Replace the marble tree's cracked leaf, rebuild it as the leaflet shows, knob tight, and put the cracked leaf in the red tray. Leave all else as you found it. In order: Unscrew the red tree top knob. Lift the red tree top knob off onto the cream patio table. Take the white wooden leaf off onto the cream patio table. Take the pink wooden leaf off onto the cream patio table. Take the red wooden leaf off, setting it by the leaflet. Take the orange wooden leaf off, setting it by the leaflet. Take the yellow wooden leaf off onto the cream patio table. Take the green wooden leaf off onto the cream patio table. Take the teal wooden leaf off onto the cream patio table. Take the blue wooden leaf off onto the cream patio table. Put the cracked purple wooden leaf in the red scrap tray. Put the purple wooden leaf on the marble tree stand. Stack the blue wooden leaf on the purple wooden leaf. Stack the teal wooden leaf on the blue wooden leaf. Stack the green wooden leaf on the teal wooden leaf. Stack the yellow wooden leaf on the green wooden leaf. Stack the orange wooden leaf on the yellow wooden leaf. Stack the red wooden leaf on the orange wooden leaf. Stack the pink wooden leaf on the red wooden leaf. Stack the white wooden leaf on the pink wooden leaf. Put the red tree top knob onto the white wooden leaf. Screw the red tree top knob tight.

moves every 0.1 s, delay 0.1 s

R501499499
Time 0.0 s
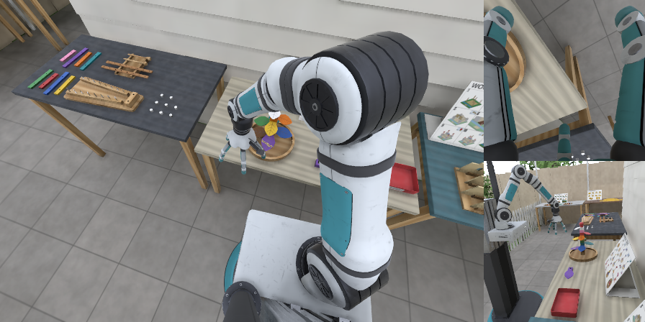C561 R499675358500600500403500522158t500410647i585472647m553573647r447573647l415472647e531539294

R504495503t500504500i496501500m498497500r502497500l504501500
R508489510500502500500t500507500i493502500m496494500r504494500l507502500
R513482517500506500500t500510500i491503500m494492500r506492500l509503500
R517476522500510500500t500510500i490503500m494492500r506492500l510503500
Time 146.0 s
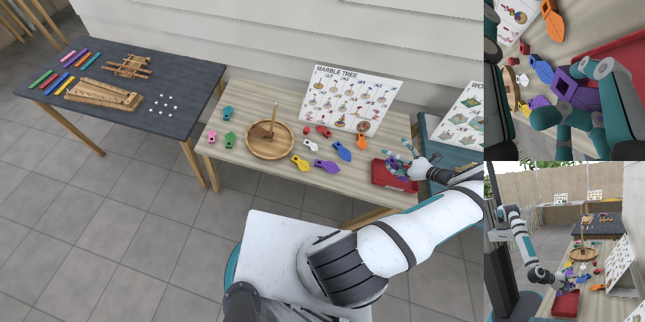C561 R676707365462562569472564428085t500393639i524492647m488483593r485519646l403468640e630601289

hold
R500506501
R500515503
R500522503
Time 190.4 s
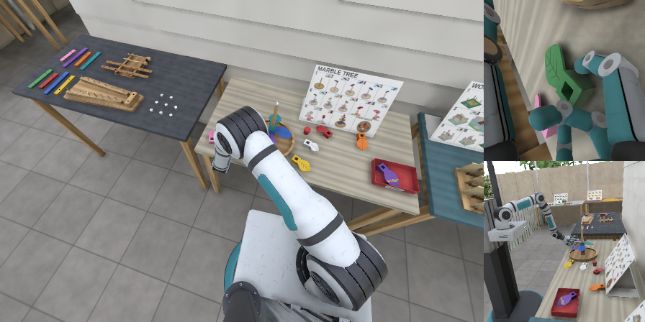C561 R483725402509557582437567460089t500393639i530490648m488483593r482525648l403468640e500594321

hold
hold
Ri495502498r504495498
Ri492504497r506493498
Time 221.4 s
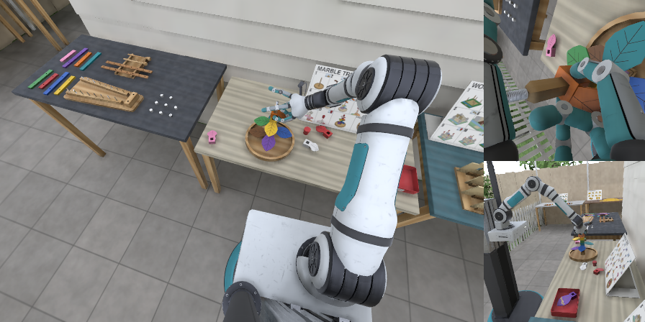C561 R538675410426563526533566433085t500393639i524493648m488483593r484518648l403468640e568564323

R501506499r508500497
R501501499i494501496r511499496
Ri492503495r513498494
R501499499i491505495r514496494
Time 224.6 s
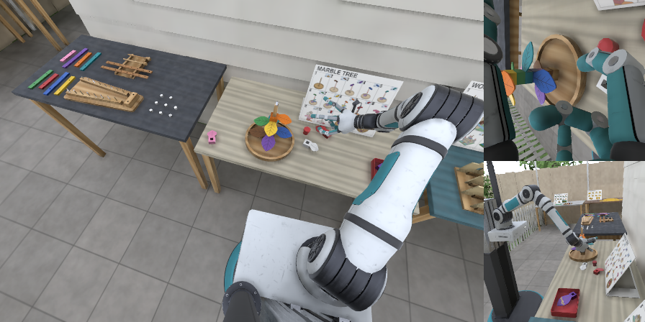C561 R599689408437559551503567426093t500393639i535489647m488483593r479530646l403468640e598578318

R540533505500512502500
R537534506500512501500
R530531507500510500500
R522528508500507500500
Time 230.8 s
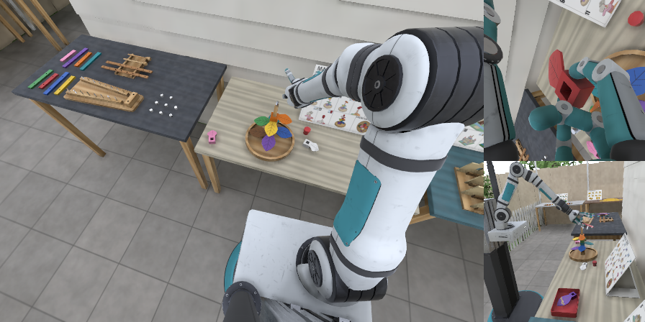C561 R555648413521565573433564463085t500393639i523492647m488483593r485519647l403468640e549537295

R459489495510505501500
R467502495505501501500
R480511497
R492513498499499500500
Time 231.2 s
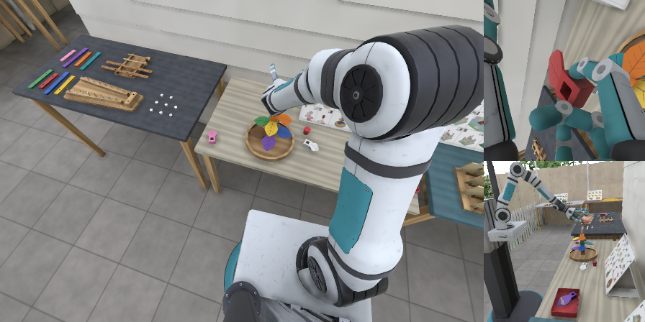C561 R539645412524556579430567474085t500393639i523492647m488483593r485519647l403468640e542536293

R499509499
R501503498499500500500
R501499498
hold
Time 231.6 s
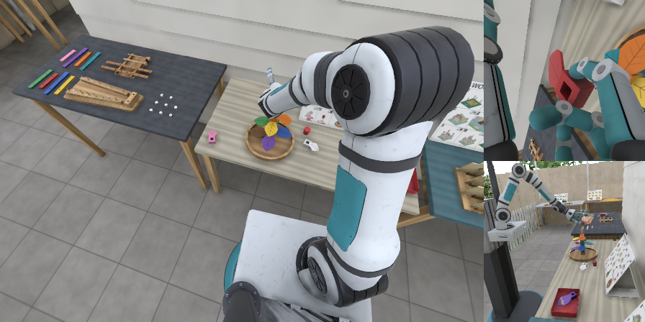C561 R537649411524557578430566473085t500393639i523492647m488483593r485519647l403468640e540538295

R501500499
R501504498501501500500
R501509497502502500500
R501513497
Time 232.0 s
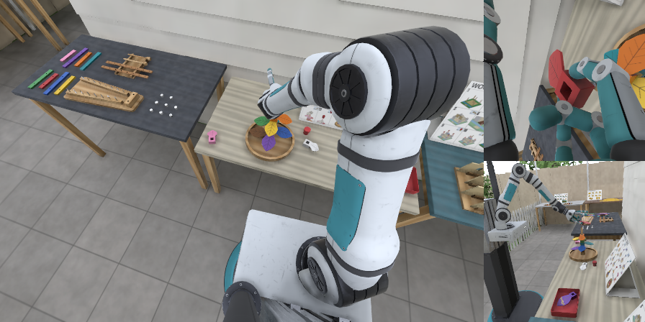C561 R537650411525557578430567475085t500393639i523492647m488483593r485519647l403468640e540538296

R501515498
R501515499
R501515499
R501518499
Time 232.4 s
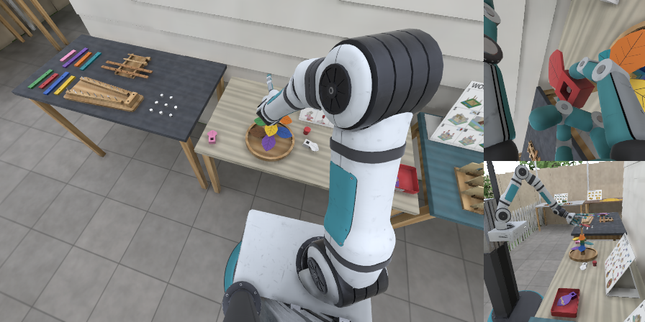C561 R538657411526556579430567475085t500393639i523492647m488483593r485519647l403468640e539541300

R500523498
R500527498
R500528498
R501523498
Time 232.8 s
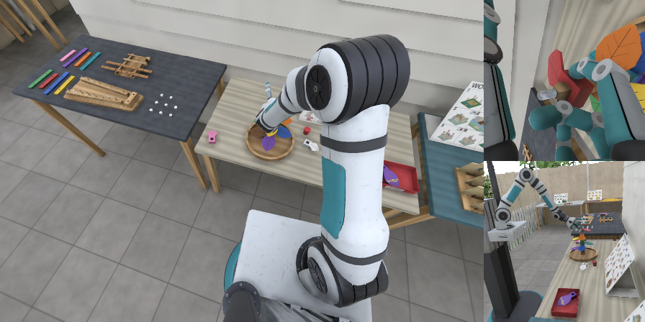C561 R538668411526556579430567476085t500393639i522492647m488483593r485519647l403468640e537546307

R501515498
R500507498
hold
hold
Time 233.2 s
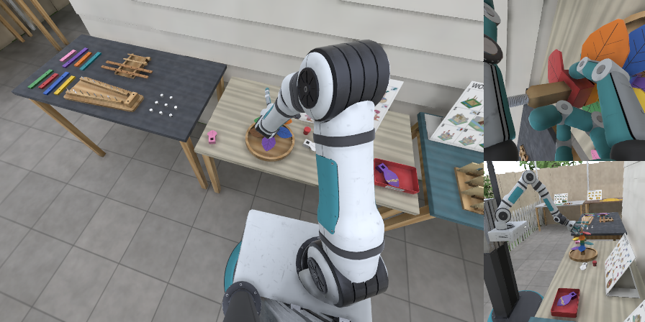C561 R538674411526556579430567476085t500393639i522492647m488483593r485519647l403468640e535551311

hold
Ri508498499r495507499
hold
Ri508498499
R501498499i509497500r494509500
Ri507498501r497505501
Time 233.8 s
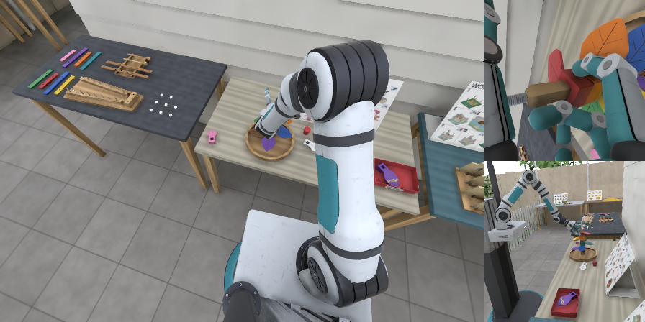C561 R537674411526556579430567475090t500393639i529490646m488483593r481525646l403468640e535551311

hold
Ri502500500r500501500
Rr501500500
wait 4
R502499499
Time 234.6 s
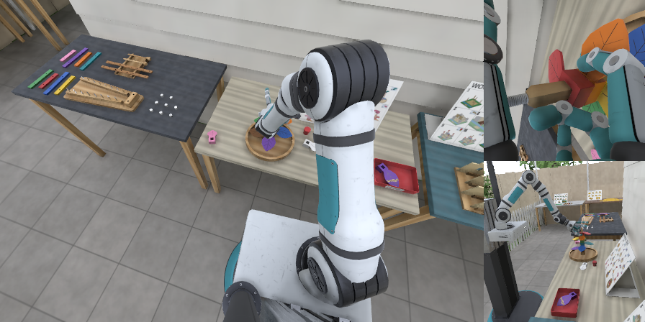C561 R538674411526556579430567475093t500393639i535489646m488483593r478530647l403468640e535551311

hold
hold
hold
R498491491
R496483483
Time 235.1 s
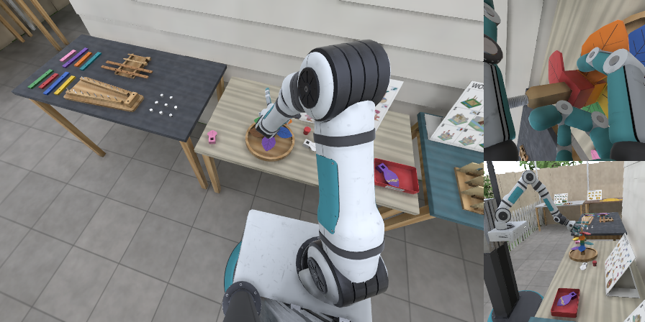C561 R538674411526556579430567475093t500393639i535489646m488483593r478530647l403468640e536551312

R493476474
R489475469
R477483470500499500500
R464496475500498500500
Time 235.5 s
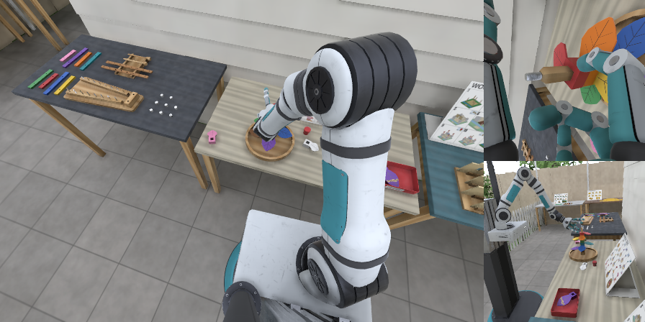C561 R534665401526556579430567475093t500393639i535489646m488483593r478530647l403468640e535543302

R455511484500496500500
R453521491500493500500
R453526496500492500500
R454527498500492500500
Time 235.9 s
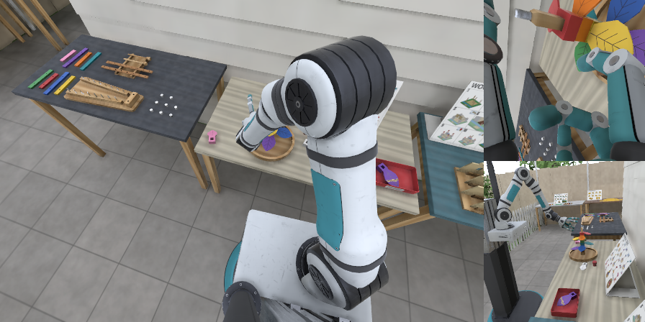C561 R516668394521556580432567471093t500393639i535489646m488483593r478530647l403468640e527544300

R454528499499492500500
R455530500499492501500
R456531502500492501500
R457531503500492500500
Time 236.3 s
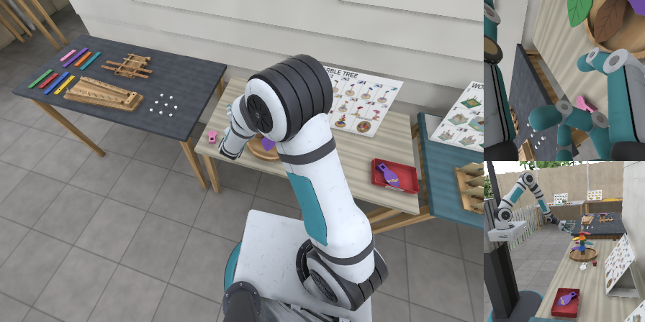C561 R496681394512557582435567463093t500393639i535489646m488483593r478530647l403468640e515554306

R457531504500491500500
R458532505500491501500
R459534506499492501500
R461534508499492500500
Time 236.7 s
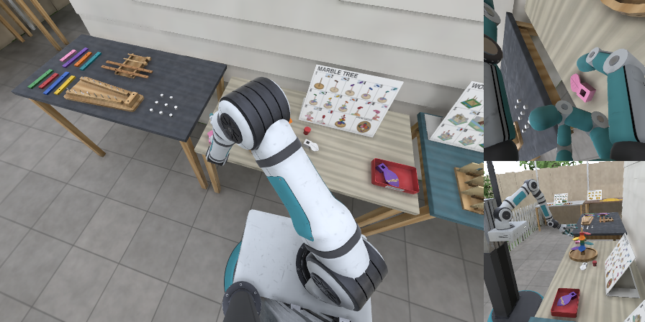C561 R477696396502557582440567455093t500393639i535489646m488483593r478530647l403468640e504568310

R467532509500493500500
R474529509500495501500
R484522509
R492515508
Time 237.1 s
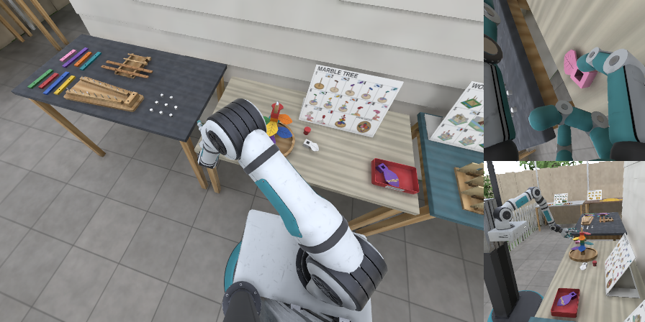C561 R462710400495557582445566450093t500393639i535489646m488483593r478530647l403468640e497583314

R497507504
hold
hold
hold
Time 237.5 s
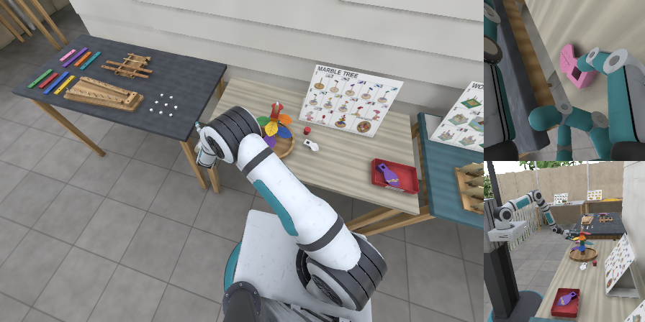C561 R459715402494557582445566449093t500393639i535489646m488483593r478530647l403468640e495589315

R501506505
R500513511
R500517513
R500516512
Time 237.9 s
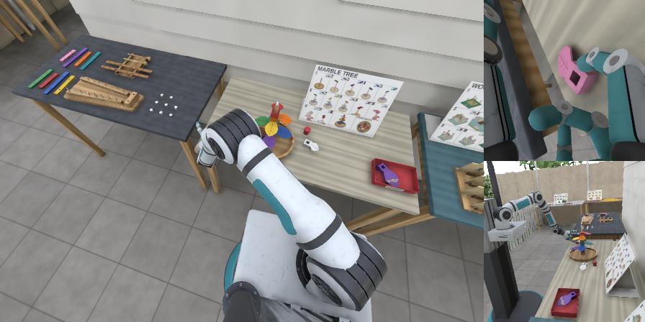C561 R459719406494557582445566449093t500393639i535489646m488483593r478530647l403468640e496592317

R500515510
R500512507
R500506503
hold
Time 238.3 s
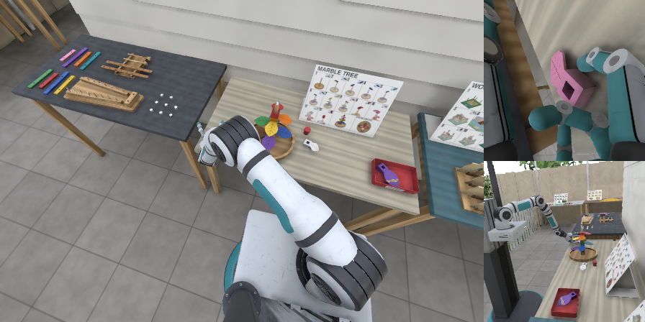C561 R459725410494558582445566449093t500393639i535489646m488483593r478530647l403468640e496600319

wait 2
Ri492503501r506492500
Ri492502502r505493501
Ri492502501r505492501
Ri491503499r505493499
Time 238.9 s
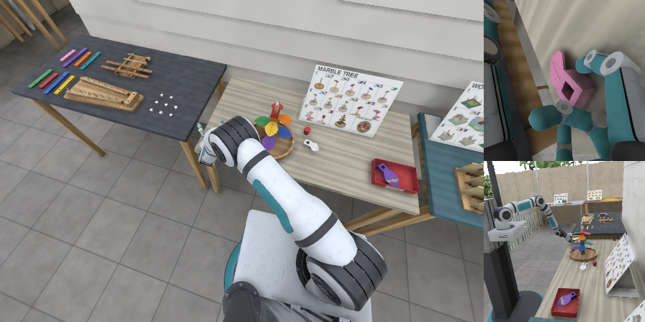C561 R458725410494557582445566449089t500393639i531490648m488483593r482525647l403468640e496601319

hold
Ri495502499
Ri493502498r504495498
Ri490504497r506493497
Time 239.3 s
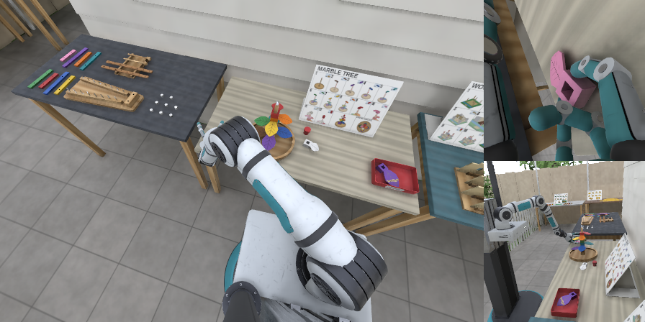C561 R458725410494557582445566449086t500393639i525492648m488483593r485520648l403468640e496601319

Ri488505495r508492496
Ri487506494r510491495
Ri486508493r512490494
Ri486509492r513490493
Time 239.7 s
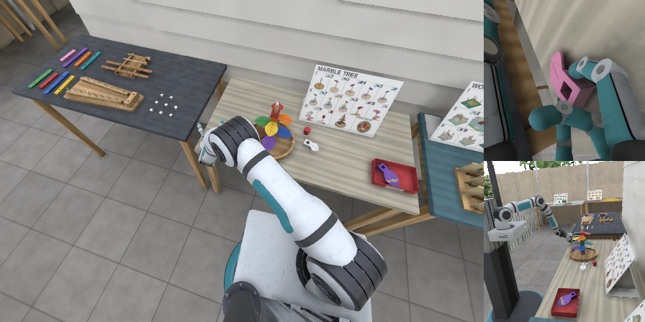C561 R458725410494557582445566449085t500393639i522491648m488483593r484519648l403468640e496601319

R501497499
R501489499
R501479499
R503468499499500499500
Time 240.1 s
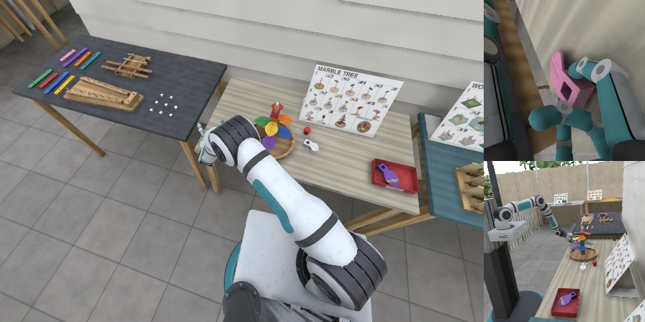C561 R459724410494557582445566449085t500393639i522492647m488483593r485520648l403468640e496599319

R505460499498498498500
R509454500495494497500
R514452500491491496500
R518452500489489495500
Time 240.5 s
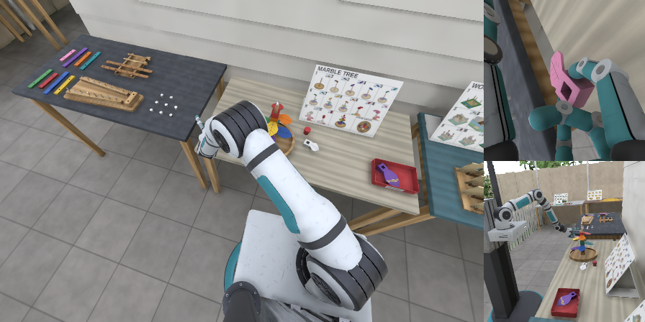C561 R461708410492561579449566445085t500393639i522492647m488483593r485520648l403468640e500584317

R521455500489487495500
R525456501489486496500
R528457501490485497500
R530458500492483499500
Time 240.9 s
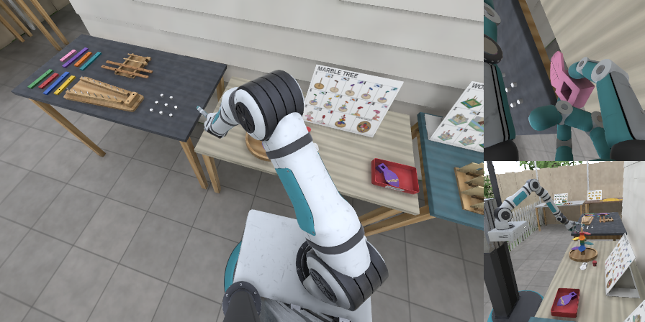C561 R469689410483573566465558427085t500393639i522492647m488483593r485520648l403468640e514564314

R532460500493483500500
R532464499494484501500
R531469499496485502500
R531470500498485503500
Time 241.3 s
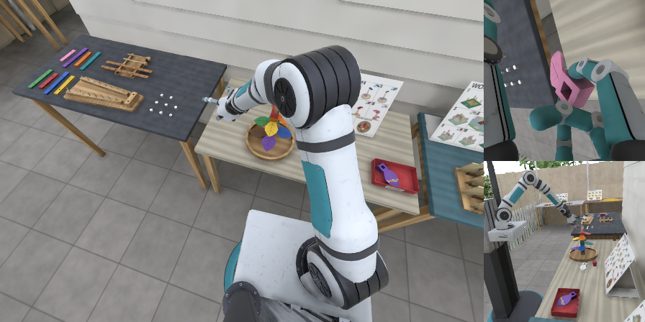C561 R481672410470580552485550415085t500393639i522492647m488483593r485520648l403468640e528551310

R535468500499484503500
R538466500500483504500
R540467500501483505500
R540470500503483506500
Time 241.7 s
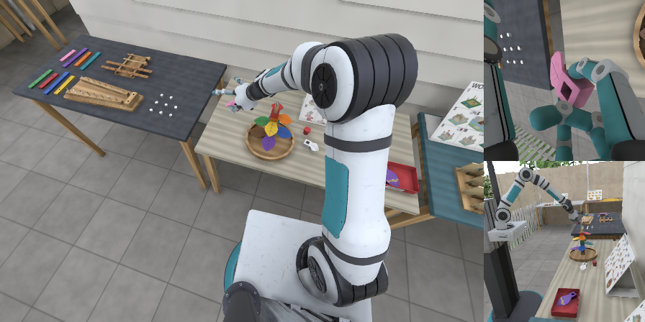C561 R495659410455578542504549413085t500393639i522492647m488483593r485520648l403468640e540545306

R540473500504483506500
R541475501505484507500
R542478500506485507500
R543482500507486507500
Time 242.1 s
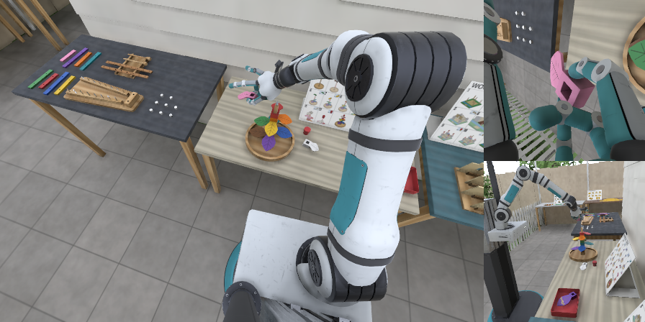C561 R511647410438571533520555419085t500393639i522492647m488483593r485520648l403468640e551544306

R545486500508487508500
R544495500506489508500
R538507500503493506500
R526516499501497504500
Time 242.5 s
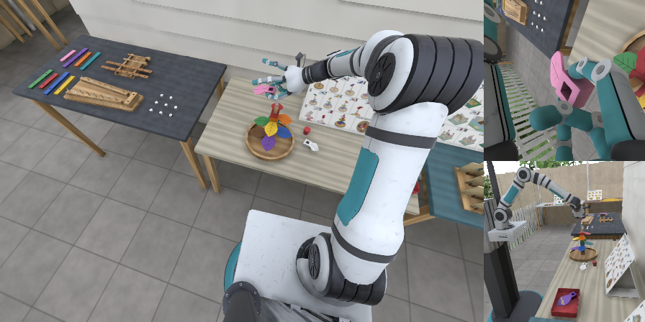C561 R529641411425561527528566430085t500393639i522492647m488483593r485520648l403468640e562548309

R513518499499499503500
R505514498498500502500
hold
R501500499
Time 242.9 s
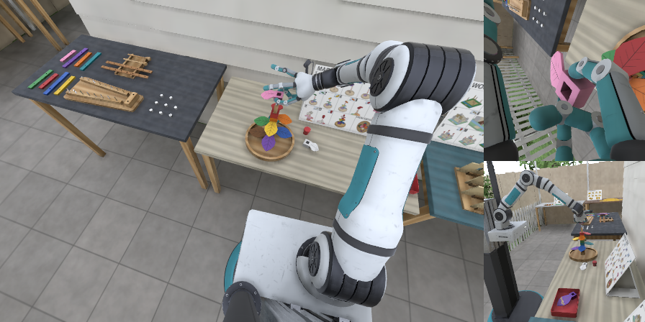C561 R536648411422557524527566430085t500393639i522492647m488483593r485520648l403468640e566553314

hold
hold
R501503499498501501500
R501507500496501502500
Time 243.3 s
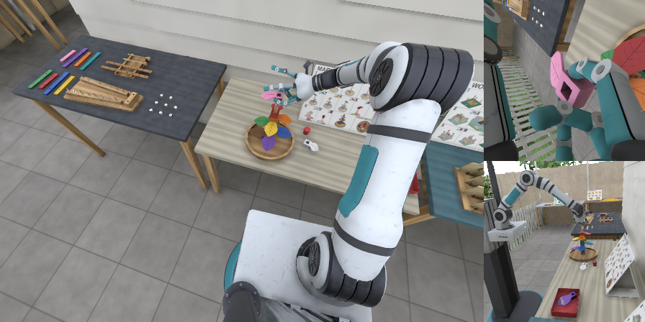C561 R536649411422557524527566430085t500393639i522492647m488483593r485520648l403468640e567553315

R501510500
R501512499499500501500
R501512498
R501513498
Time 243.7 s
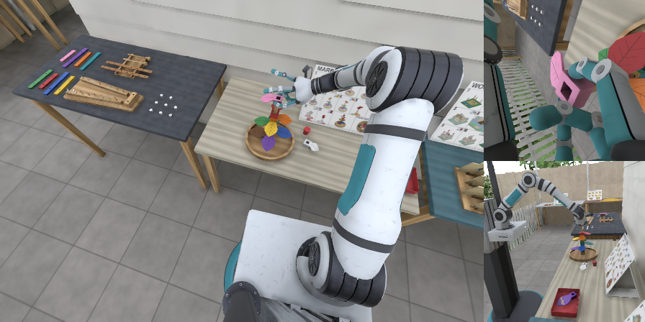C561 R537654411421557522525564427085t500393639i522492647m488483593r485520648l403468640e567556317

R501513499
R500515499
R500518499
R501520499i499503499r503497498
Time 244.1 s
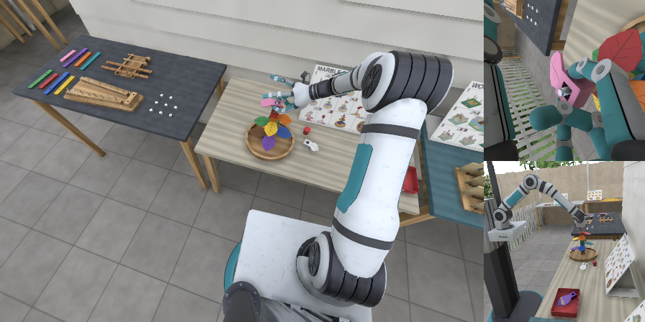C561 R536661411420556522525564427085t500393639i522492647m488483593r485520648l403468640e568560320

R501517499i498504498r505496497
R501512499i497505497r507494495
R501506498i495506496r509492494
Ri493506495r510491493
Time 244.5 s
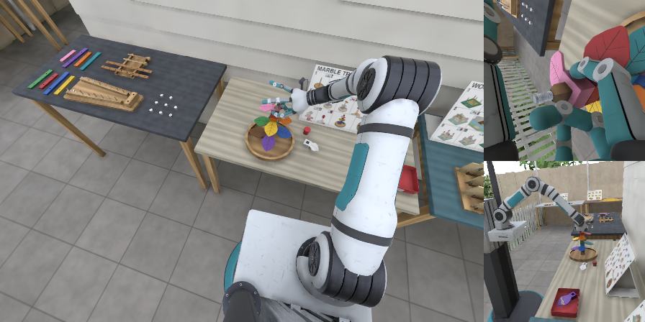C561 R536668411421556522525564427086t500393639i524492647m488483593r485520647l403468640e569564323

Ri491507495r512490493
hold
Ri509497500r495507500
Ri508498499r495506499
Ri508498499r495506499
Ri509497500r495508500
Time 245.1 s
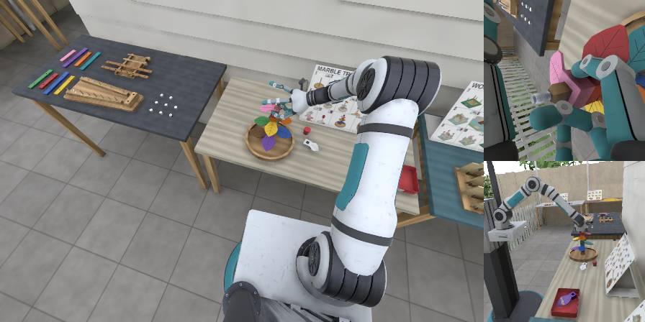C561 R537668411421556523525564427088t500393639i528491646m488483593r483522646l403468640e569564323

Ri505498501
Rr498504501
hold
hold
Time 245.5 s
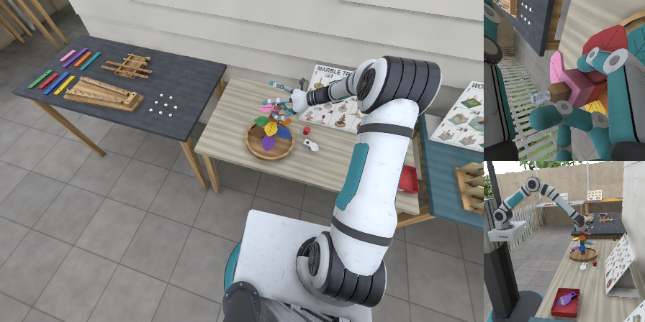C561 R537668411421556523525564427094t500393639i535488647m488483593r478530647l403468640e569564323

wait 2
R507492497
R515484495
R524477492
R530477489
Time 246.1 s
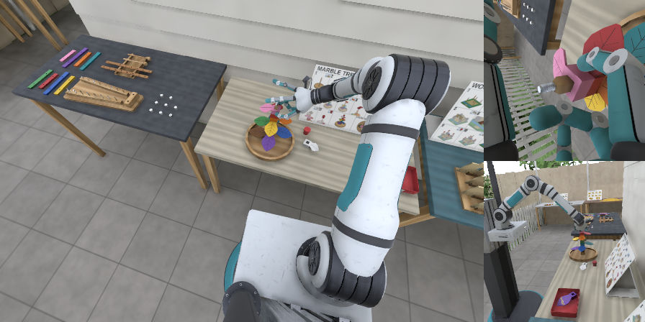C561 R541663410421556523525564427093t500393639i535488647m488483593r478530647l403468640e570562321

R538485488500501500500
R544499487
R544515488500502499500
R542528490500504499500
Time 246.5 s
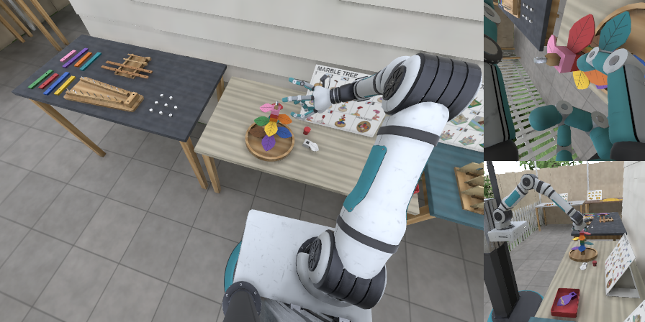C561 R558660405421557524524564427093t500393639i535488647m488483593r478530647l403468640e576559317

R538535491500505498500
R536537491500504498500
R535539491501504498500
R534540492501505498500
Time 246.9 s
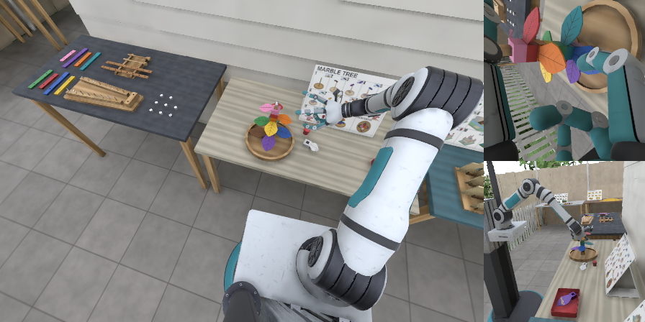C561 R574675402424558529521564426093t500393639i535488647m488483593r478530647l403468640e586567318

R532541493500505498500
R530542494500505498500
R527544495501505497500
R525544495501504497500
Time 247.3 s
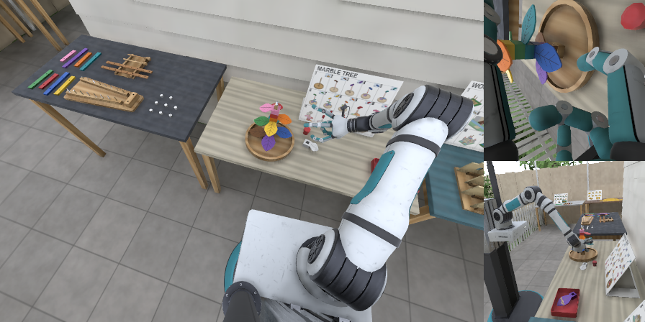C561 R588694399428560534517564425093t500393639i535488647m488483593r478530647l403468640e595579320

R520540497500504498500
R514535499500503499500
R505527501
R500519501
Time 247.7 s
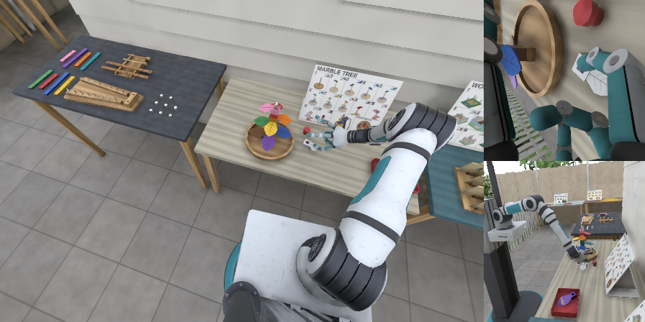C561 R595711399430561538515564424093t500393639i535488647m488483593r478530647l403468640e601592322

R499509500
hold
hold
hold
R499499500
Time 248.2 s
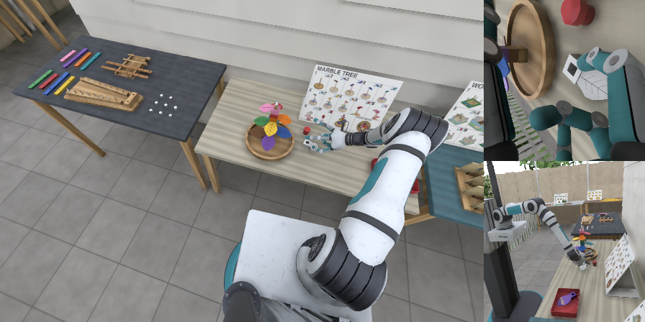C561 R595715399431561538515564424093t500393639i535488647m488483593r478530647l403468640e602597323

hold
R498499500
R498499500
hold
